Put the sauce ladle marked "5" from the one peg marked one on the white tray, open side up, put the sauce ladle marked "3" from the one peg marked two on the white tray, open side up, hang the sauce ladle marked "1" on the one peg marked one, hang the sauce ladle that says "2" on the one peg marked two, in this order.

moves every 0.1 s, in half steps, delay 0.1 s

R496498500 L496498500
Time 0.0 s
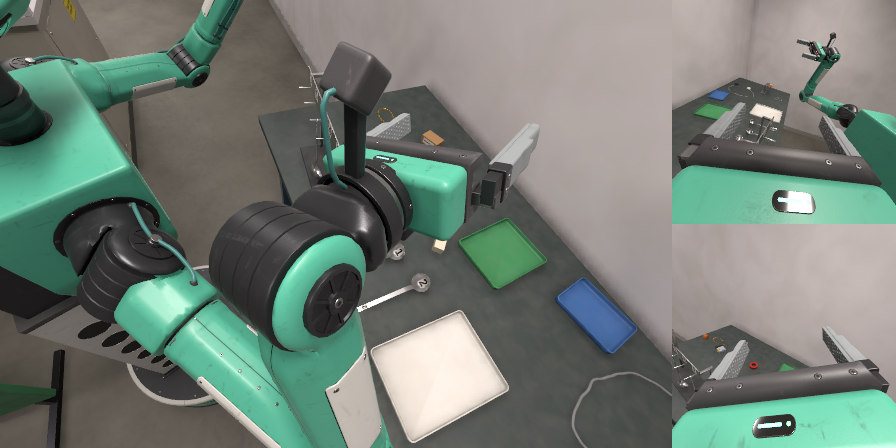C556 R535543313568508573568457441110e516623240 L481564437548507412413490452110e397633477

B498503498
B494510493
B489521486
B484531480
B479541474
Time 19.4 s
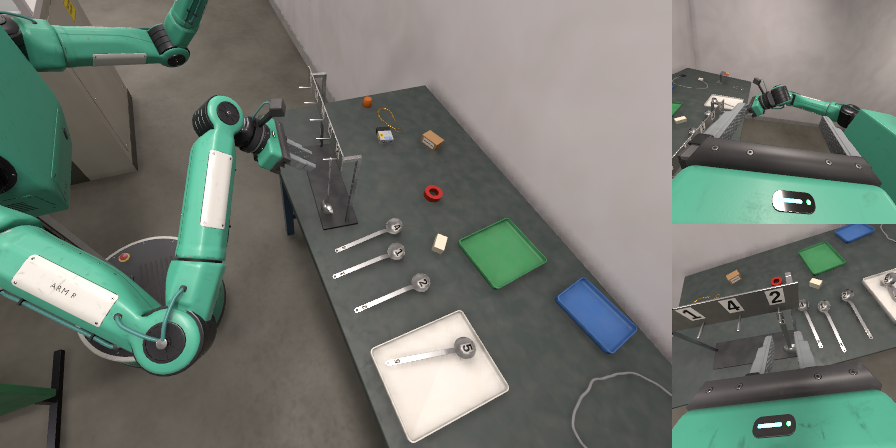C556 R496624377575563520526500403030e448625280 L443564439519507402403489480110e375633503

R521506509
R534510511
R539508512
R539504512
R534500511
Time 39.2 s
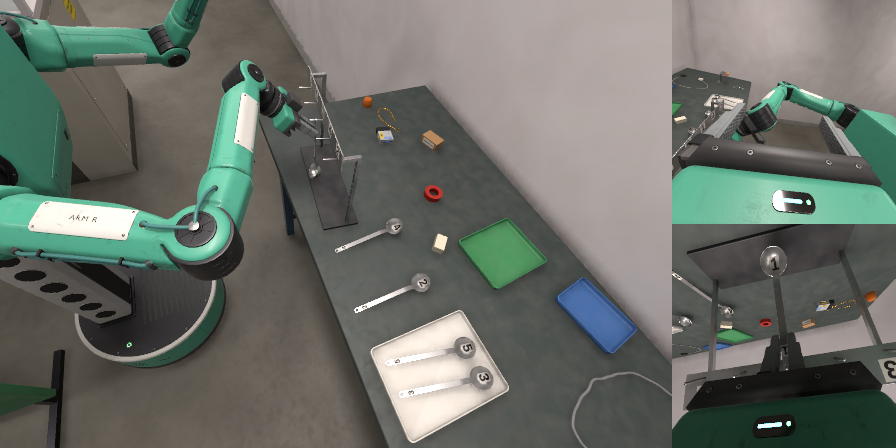C556 R497635414569570519474499596011e458603310 L443564440519507402403489480110e375633503

hold
hold
R497498499499500498521
hold
R497498499500500500500
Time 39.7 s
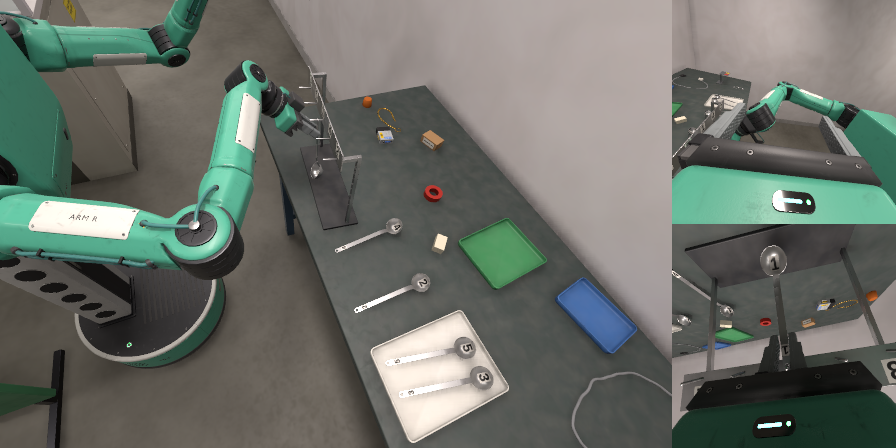C556 R498635414569570519474500596032e458603311 L443564440519507402403489480110e375633503

R499500498
R496500498
R483498494
R465494488
R456496479505504501500
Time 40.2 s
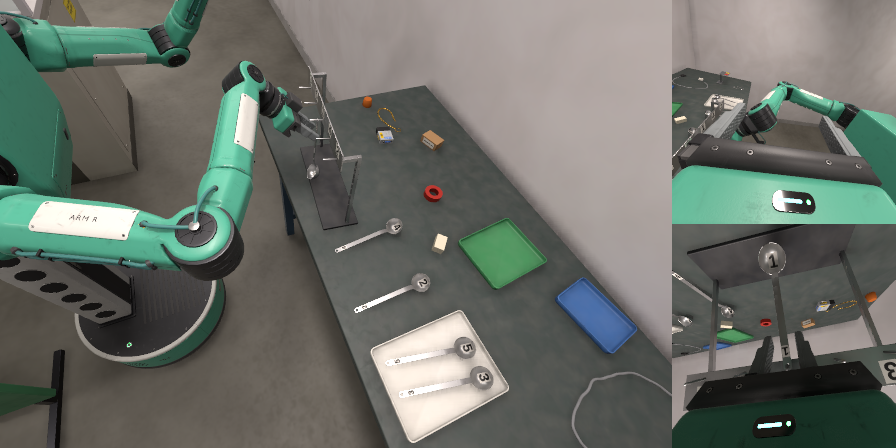C556 R496635413569570519473500596032e458603310 L443564440519507402403489480110e375633503

R456500468511510503500
R483512445526524508500
R513520430542538513500
R531528418552548514500
R536528415552550514500
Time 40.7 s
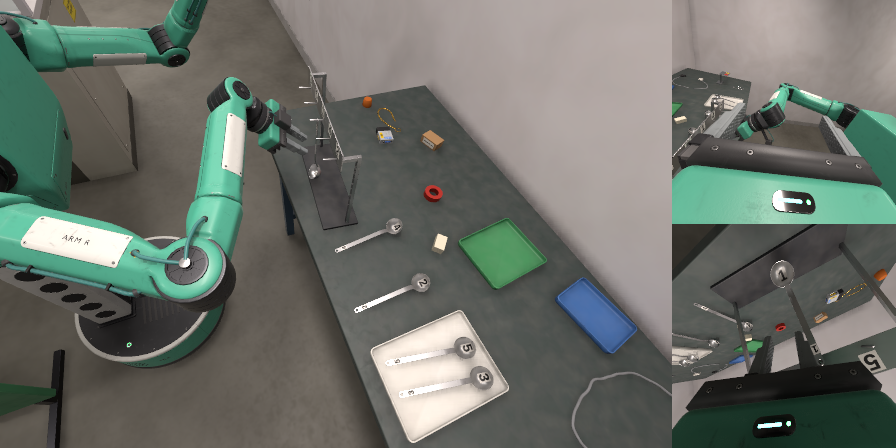C556 R492638400568570521496475597032e456608298 L443564440519507402403489480110e375633503

R536530415553548516500
R537528416555548515500
R536528415554550513500
R536528415552550514500
R536530417553548516500
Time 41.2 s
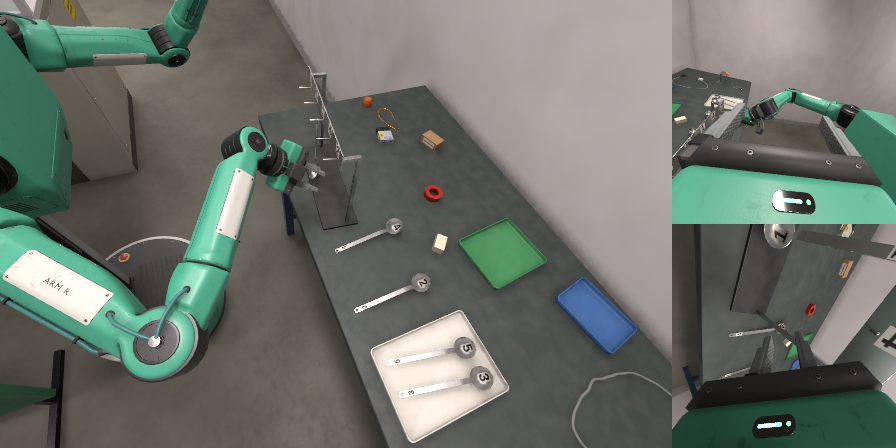C556 R502646378569568523541436565032e447620276 L443564439519507402403489480110e375633503

R536530417553548516500
R536532415553548516500
R535530416554548518504
R536532417554548518500
R536532417554548518500
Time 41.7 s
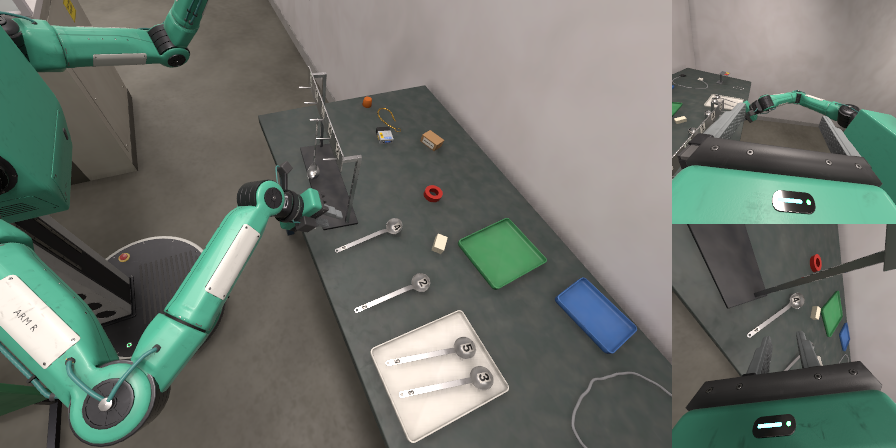C556 R512655355569567526569428503036e435626259 L443564439519507402403489480110e375633503

R536534417554548518500
R536532417552546519505
R536532417552546519500
R535534416554546518500
R535534416554546518500
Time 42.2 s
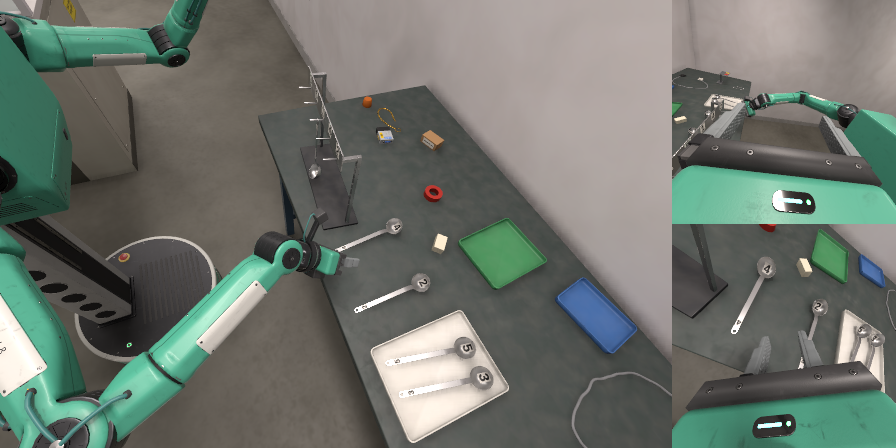C556 R524666330570566529565459436041e422627246 L443564439519507402403489480110e375633503

R534534418552546519504e481498483
R533534428547540517500
R532536443540534514500
R528544468526522508500
R525550491511510503500
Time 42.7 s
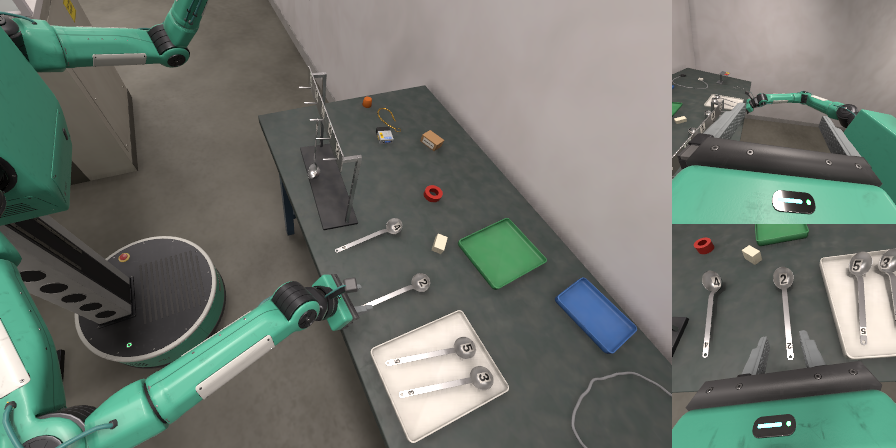C556 R533675314570564531542497409045e418627243 L443564439519507402403489480110e375633503

R518546503503504501500
R513534506
R505518504
hold
hold
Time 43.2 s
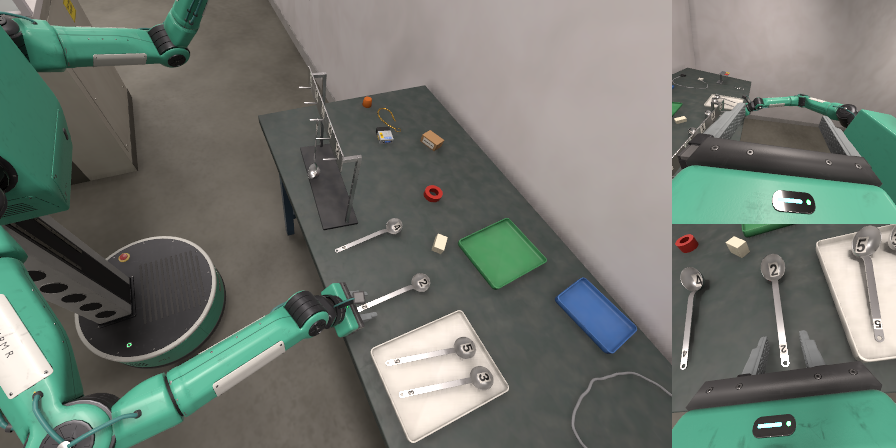C556 R537685314570564530540500408045e421634247 L443564439519507402403489480110e375633503

hold
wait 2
R498496504
hold
R498496504
hold
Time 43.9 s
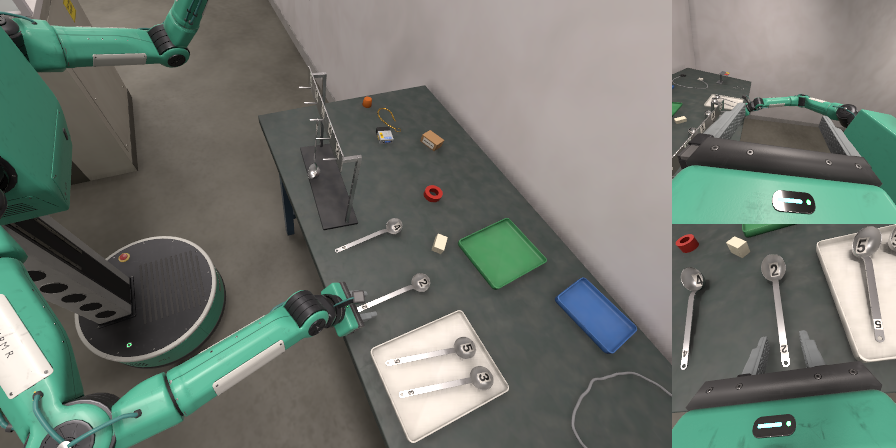C556 R537685314571564530540500408045e421634247 L443564439519507402403489480110e375633503

hold
hold
R497498502500500500489
R499502503
R500504504
R501504506
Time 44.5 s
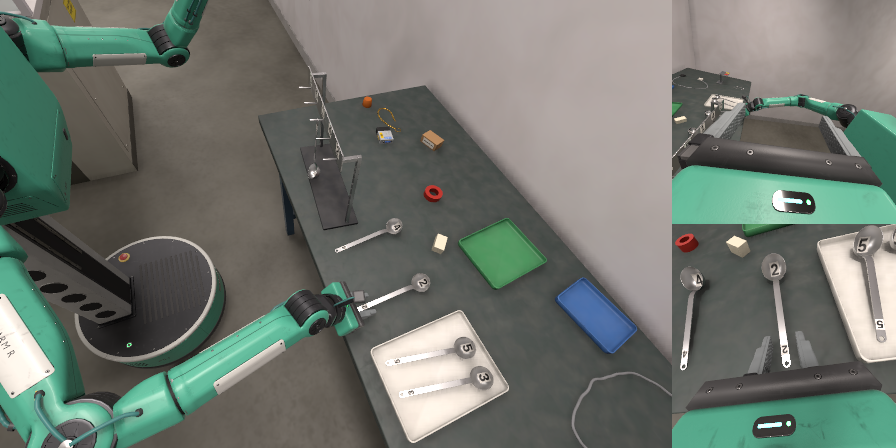C556 R537685315570564530540500408034e421634248 L443564439519507402403489480110e375633503

R501504506
R501504506
R500504504500500500494
R499504503
R498506501
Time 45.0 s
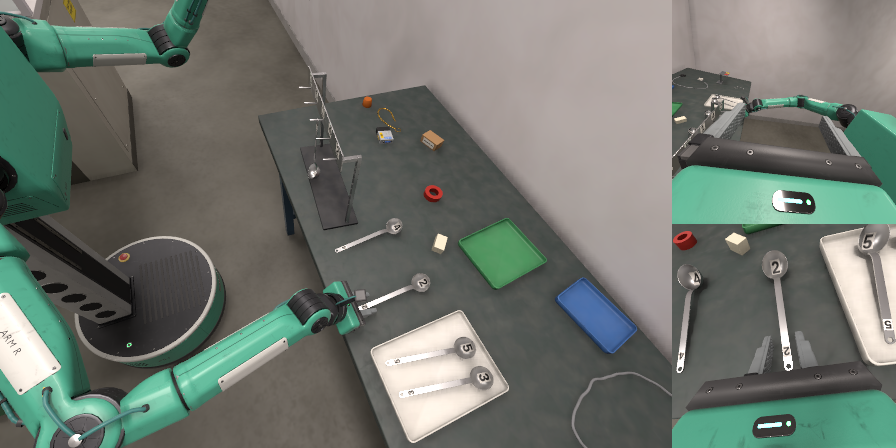C556 R538687316570564530540500408028e422636249 L443564439519507402403489480110e375633503

R498508501
R498508501
R497508502
R498498501
hold
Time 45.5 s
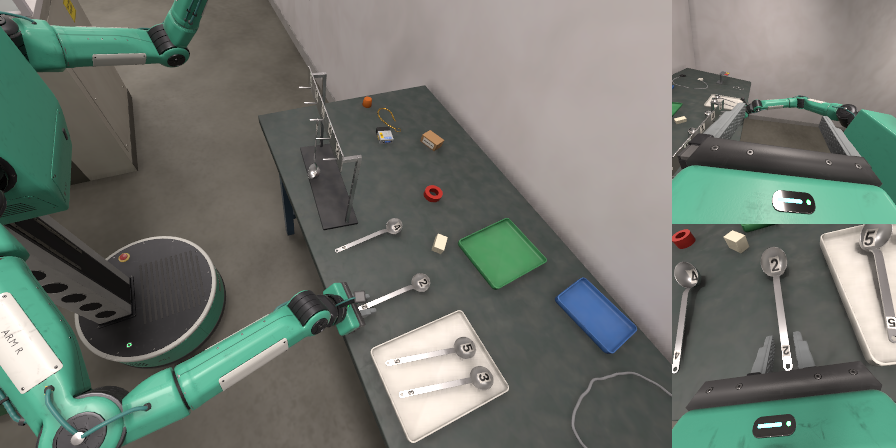C556 R538689316571564531540500408028e422637249 L443564439519507402403489480110e375633503

hold
R497498502
hold
hold
R497498502500500500472
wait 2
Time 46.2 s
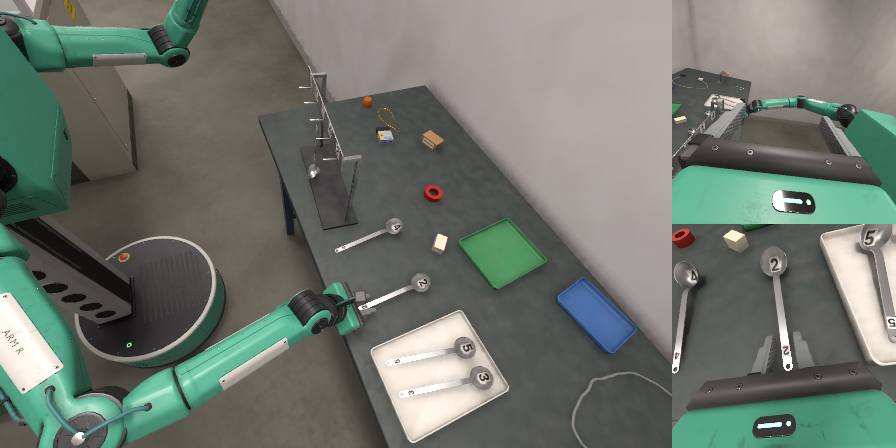C556 R538689316570564530540500408017e422636249 L443564439519507402403489480110e375633503

hold
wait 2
R495478499
R490458499
R486438499497498499500
R479430503492492498500
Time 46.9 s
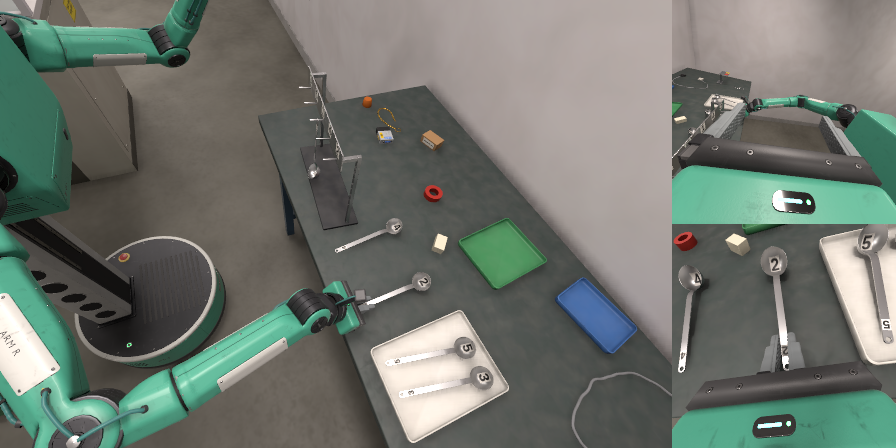C556 R537685316570564530540500408011e421635248 L443564439519507402403489480110e375633503

R468430512479480491500
R458438519463468484500
R450446526452458481500
R448450530448454481500
R446452531447454480500
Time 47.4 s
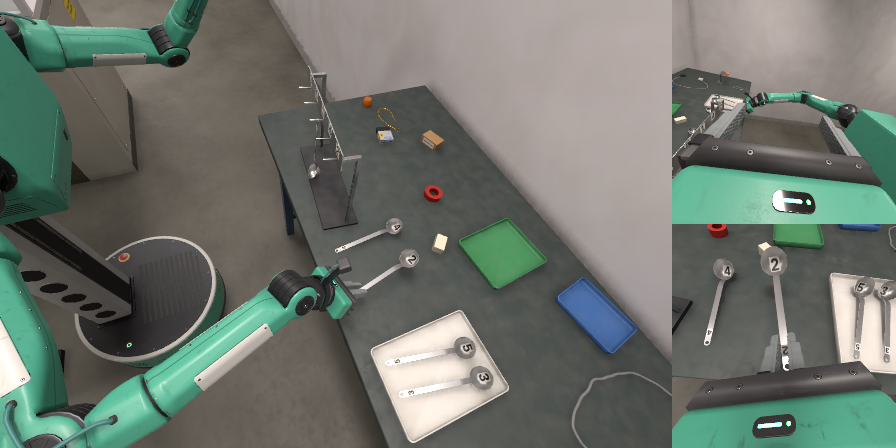C556 R527668320569566529561469427011e419624242 L443564439519507402403489480110e375633503

R446454531447454480500
R448452530447454480500
R447454533445452481500
R449454536445452481500
R452454541448454481500
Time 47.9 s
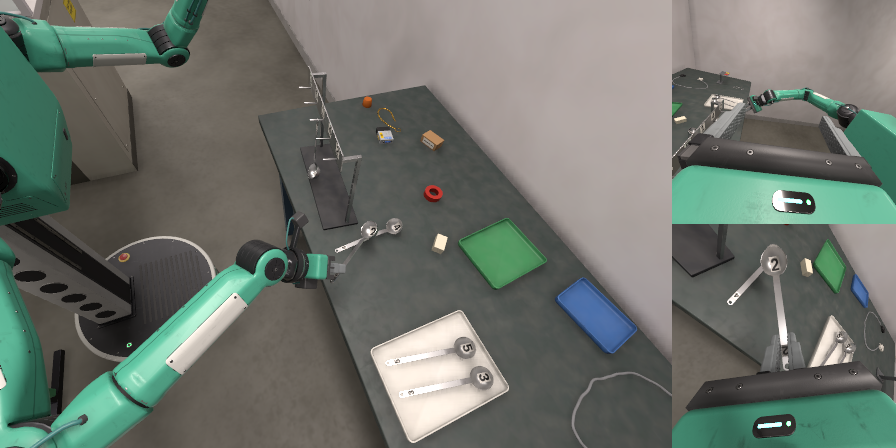C556 R513656328569567526572432484011e418619240 L443564439519507402403489480110e375633503

R456456548448452481500
R461458552447452484500
R463458556447452484500e536500530
R464460562447452484500e541498536
R467460567447450484500e548496544
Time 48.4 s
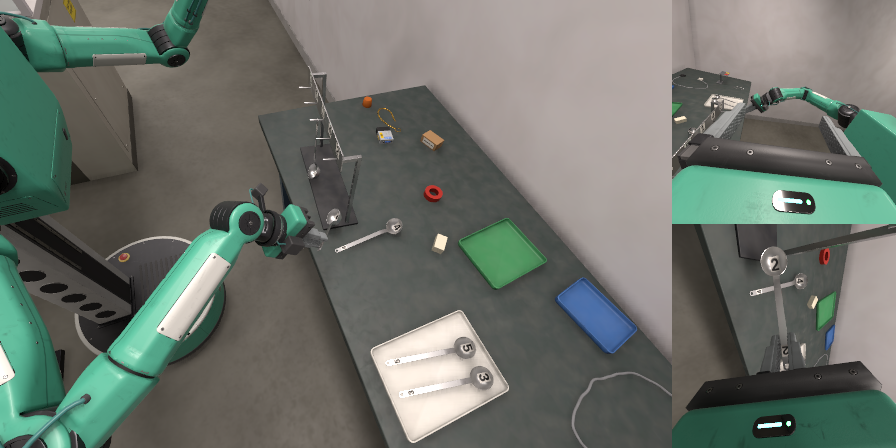C556 R503645341569569524553430548011e425618246 L443564439519507402403489480110e375633503

R469462571447450484500e552498551
R473462573447452484500
R472462576447450484500
R472462576447450484500
R473464573448452486500
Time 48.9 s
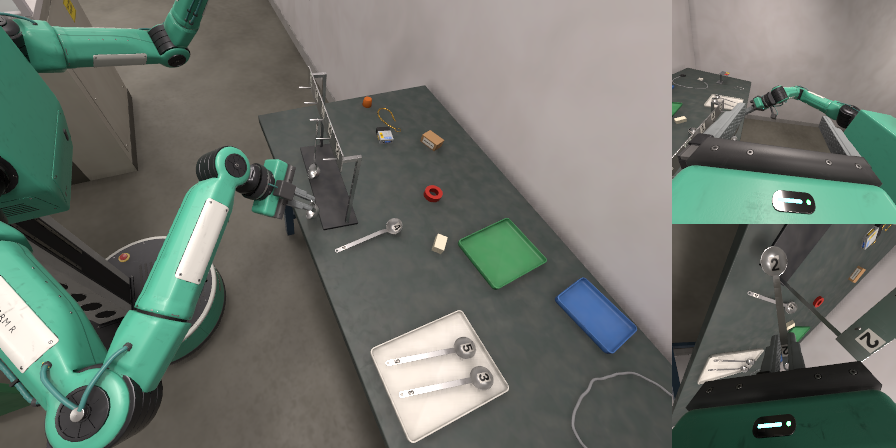C556 R496635360568570521510462592011e439616262 L443564439519507402403489480110e376633503

R477466569453456486500
R485472562458460487500
R504486546472472491500
R522498531486486496500
R531508517495494499500
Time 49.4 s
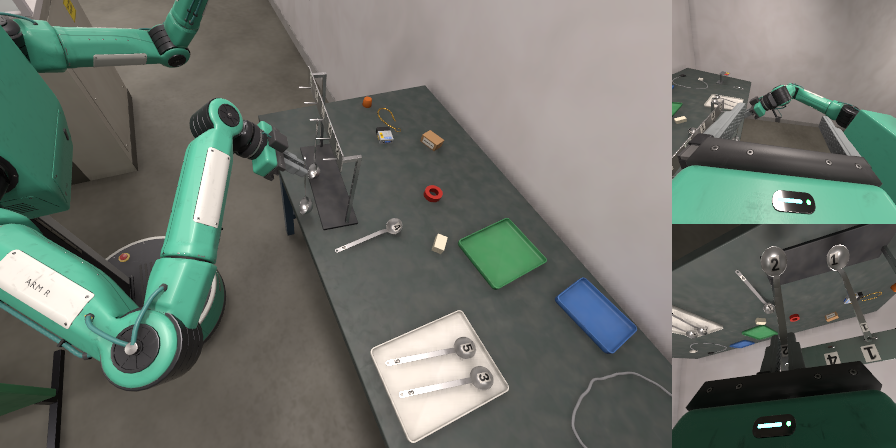C556 R493629375569570519476497597011e447611274 L443564440519507402403489480110e376633503

R530508508
R516504504
hold
hold
hold
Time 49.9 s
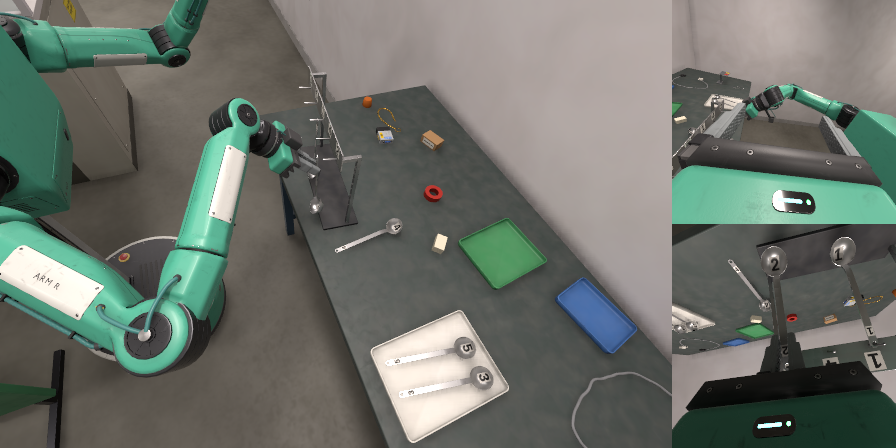C556 R499631378569570519474500596011e449612277 L443564439519507402403489480110e376633503

hold
hold
hold
R499498498
hold
R497498499
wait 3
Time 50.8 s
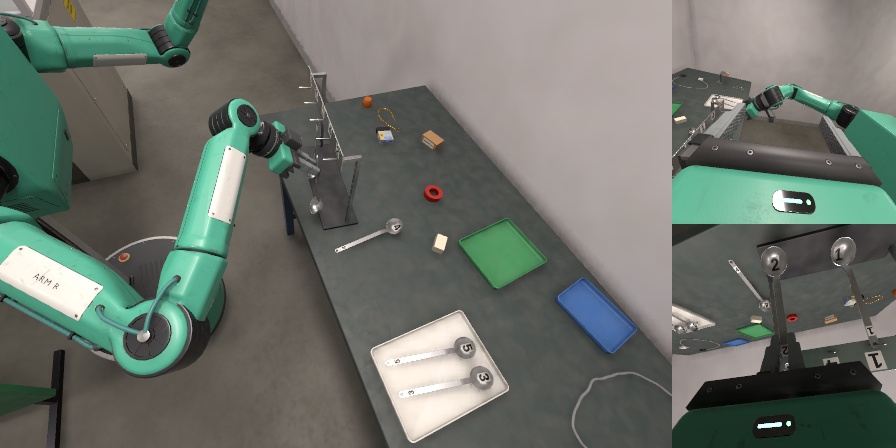C556 R499631378569570519474500596011e449612277 L443564439519507402403489480110e376633503

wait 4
R498500501
R501502502
R504506502
R504506502
R504506502
R504504502
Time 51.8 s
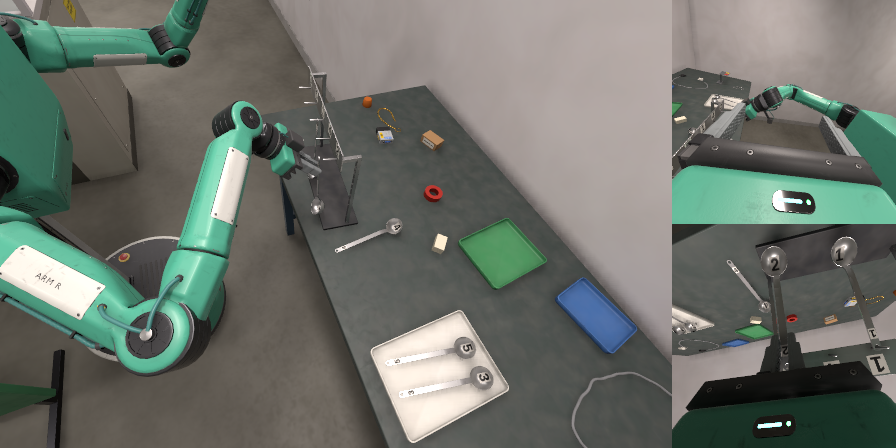C556 R500633378568570519474499596011e449612278 L443564439519507402403489480110e376633503

R504502502
R505500501
R507500500
R508500502
R506498503
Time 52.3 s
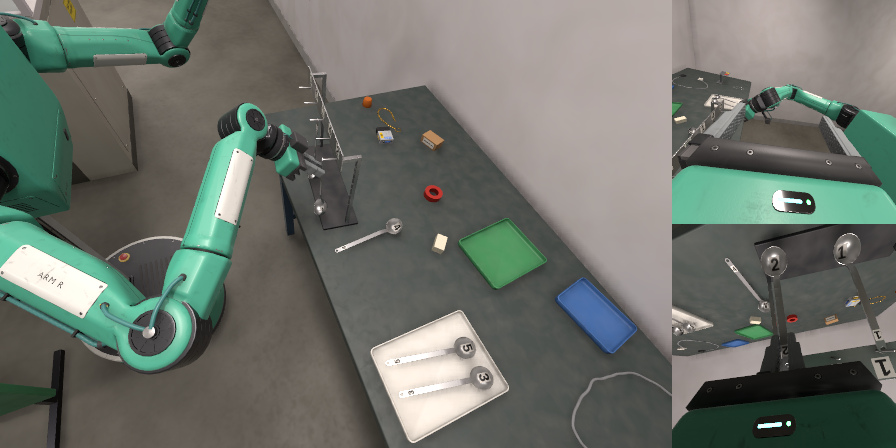C556 R502634379568570519474499596011e449613278 L443564439519507402403489480110e376633503

R506498503
R506498503
R508500502
R508500502
R508498502
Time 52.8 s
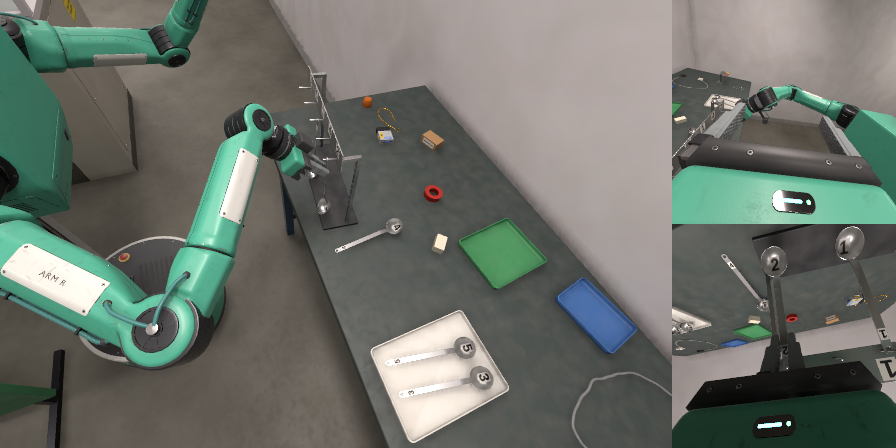C556 R505634380569570519474500596011e449613279 L443564439519507402403489480110e376633503

R506498503
R506498503
R505498501
R503498501
hold
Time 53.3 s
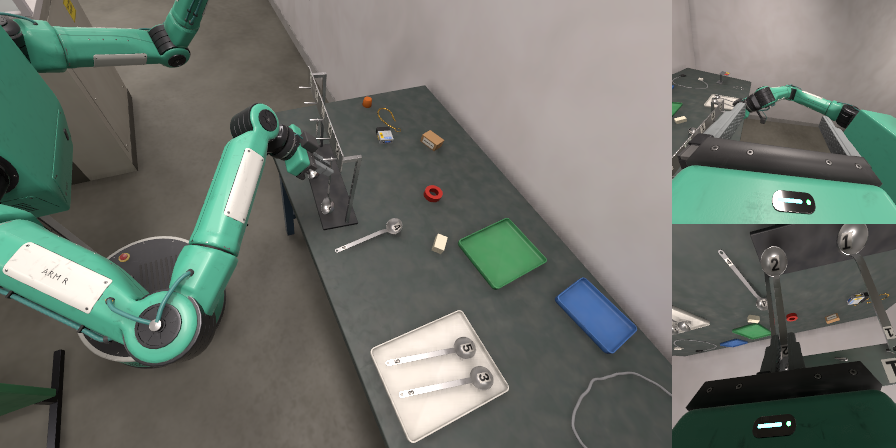C556 R508635380568570519474500596011e450613280 L443564440519507402403489480110e376633503

hold
R497498499498500501521
hold
hold
R497500499
R496500500
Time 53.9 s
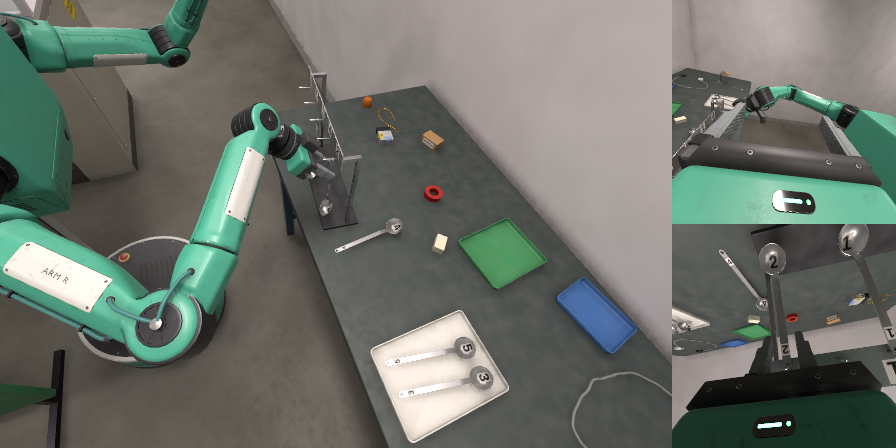C556 R508635380568571519474500596032e450613281 L443564440519507402403489480110e376633503

R482498497
R466496492
R450494485502500499503
R439490482502500499514
R429482481
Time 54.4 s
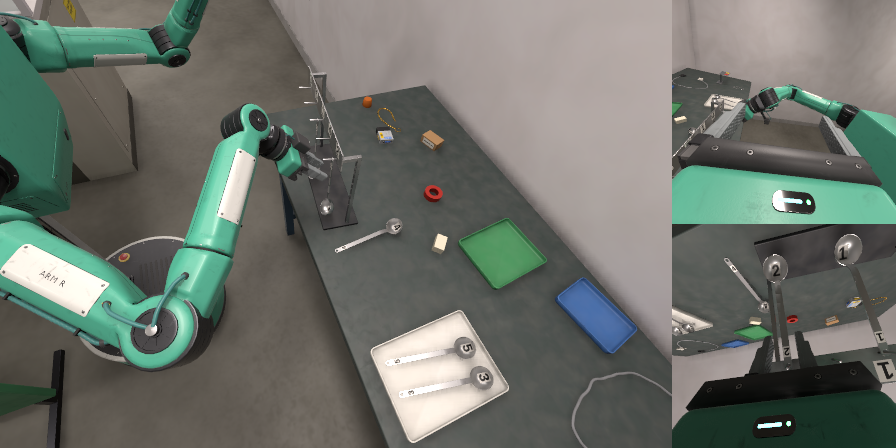C556 R501635379568570519474500596035e449613278 L443564440519507402403489480110e376633503

R423474482498500501509
R427472482
R435476484500500500505
R451480487
R465486490
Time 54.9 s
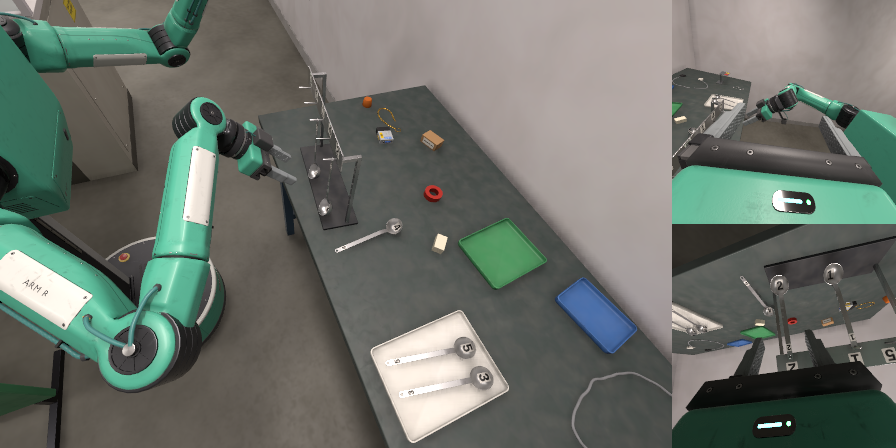C556 R483629374569570519473500596060e447611273 L443564440519507402403489480110e376633503

R479492496
hold
hold
hold
R497496499
hold
